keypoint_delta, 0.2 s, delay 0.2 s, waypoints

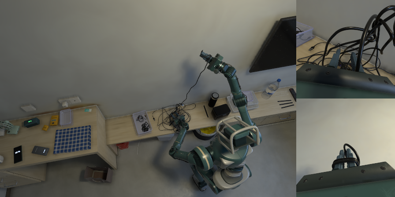R 288 990 895, -79 -23 57, 28 -96 -1, 9. L 140 1873 893, -49 31 82, 86 0 51, 33. Base. Camera 1998, -6 86 50, 100 7 0

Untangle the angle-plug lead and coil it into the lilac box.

R488500460503489500498506500 L491497518501502499501502499 B500500500
